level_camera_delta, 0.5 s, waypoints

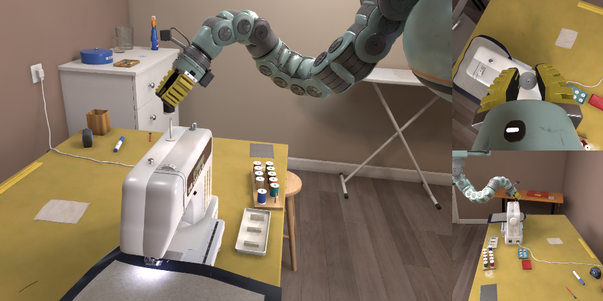R -126 237 821, -60 75 -27, -42 -1 91, 25. Camera 639, 1 41 91, 100 -3 0

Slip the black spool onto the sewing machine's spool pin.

R503510498500500500494
